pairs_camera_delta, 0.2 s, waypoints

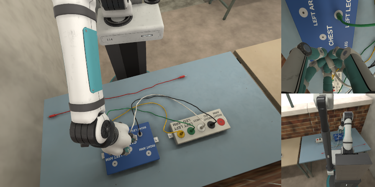R -59 187 538, 21 43 88, 69 -70 18, 13, tips 0 -17 144, 12 -2 145, 9 11 143, -8 9 143, -10 -3 146. Base. Camera 1522, -5 -46 -89

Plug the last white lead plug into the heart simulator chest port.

position x=+9 y=+25 z=+22 rotation rx=+6.7 ry=+0.9 rz=-3.5 grip=-13 thumb thumb_x=+0 thumb_y=+17 thumb_z=-11 index index_x=-33 index_y=+6 index_z=-27 middle middle_x=-16 middle_y=-18 middle_z=-16 ring ring_x=+17 ring_y=-19 ring_z=-19 little little_x=+31 little_y=+9 little_z=-27 | base forward=+0 left=+0 turn_left=+0.0
